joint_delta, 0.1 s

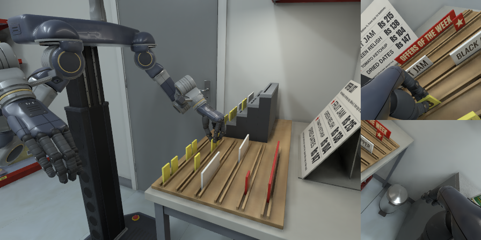R joints 105 45 -52 121 65 -101 -10, 320 -423 175, 0 0 -100, 100 0 0, 96, tips 15 -12 123, 21 106 124, 4 106 125, -13 107 122, -28 104 102. L joints 38 38 -78 110 8 -87 50, 479 85 68, 7 0 -100, -100 1 -7, 2, tips 15 -36 125, 23 -52 126, 6 -54 125, -10 -40 64, -21 -39 57. Torso joints 615. Base. Camera 729 -638 378, -46 84 -29, 88 47 -3

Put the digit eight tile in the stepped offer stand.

L493507510505507489499498t502487496i499503498m500503498r500500497l501499498 B500500500
